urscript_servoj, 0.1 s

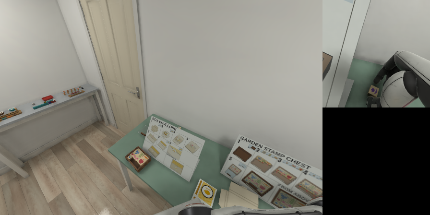R joints 106 68 51 -119 -54 132, -17 -788 30, 23 9 -97, 37 -93 0, 23, tips 21 35 176, 22 96 178, 9 62 105, -14 57 93, -30 56 84. Torso joints 581. Base. Camera 23 127 845, 78 -24 -57, -29 -96 0
servoj([1.8560, 1.1937, 0.8864, -2.0784, -0.9435, 2.3097])
rq_move(213)
set_thumb([0.021, 0.035, 0.176])
set_index([0.022, 0.096, 0.178])
set_middle([0.009, 0.062, 0.105])
set_ring([-0.014, 0.057, 0.093])
set_little([-0.030, 0.056, 0.084])
set_torso([0.581])
set_base([0.000, 0.000, 0.0000])

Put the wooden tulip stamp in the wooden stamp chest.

servoj([1.8560, 1.1926, 0.8878, -2.0781, -0.9424, 2.3089])
rq_move(215)
set_thumb([0.021, 0.037, 0.176])
set_index([0.022, 0.094, 0.178])
set_middle([0.008, 0.062, 0.106])
set_ring([-0.014, 0.057, 0.094])
set_little([-0.029, 0.055, 0.085])
